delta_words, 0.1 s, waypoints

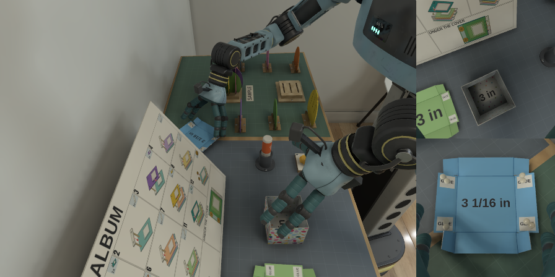R -63 569 630, -38 82 -43, -74 0 67, 112, tips 19 -70 129, 19 70 129, -19 71 129, -19 -70 129. L 110 428 293, -51 82 26, 46 0 89, 112, tips 19 94 113, 19 -93 114, -19 -93 114, -19 93 114. Base. Camera 600, -6 71 70, 100 8 0

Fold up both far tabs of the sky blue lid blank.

R left 2 up 11 near 1 tipaway 0t500499500i500501500m500501500r500500500 L right 0t500500500i500500500m500500500r500500500 B500500500
